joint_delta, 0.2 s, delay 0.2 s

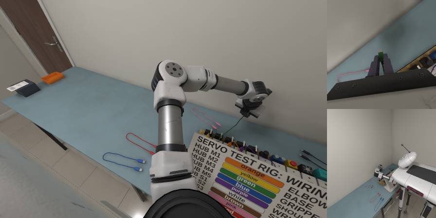R joints -34 109 106 98 92 51 -42, 849 -153 142, 42 -20 -89, -43 -91 0, 13. Torso joints 669. Base. Camera 243 36 643, 63 31 -71, 44 -90 0

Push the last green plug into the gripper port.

R594520399368318810500487 B500500500
